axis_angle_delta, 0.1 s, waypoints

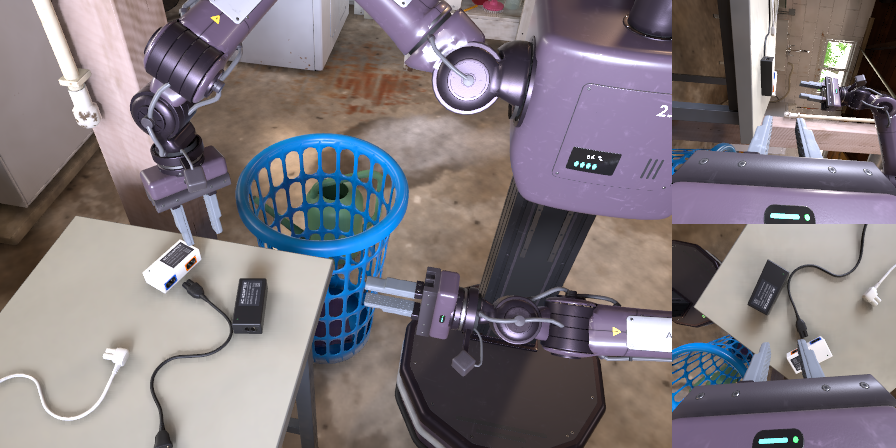R 291 -585 925, 10 10 -99, 72 -70 0, 36. L 302 -314 861, -2 -100 -1, -1 -1 100, 30. Camera 806 -259 1532, -68 -15 -72, -22 98 0

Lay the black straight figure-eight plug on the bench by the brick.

right position: -0.1 0.3 0.7; rotation: 0.59 0.19 -0.78 0.6
left position: 0.0 0.0 0.0; rotation: -0.46 -0.88 -0.12 0.1
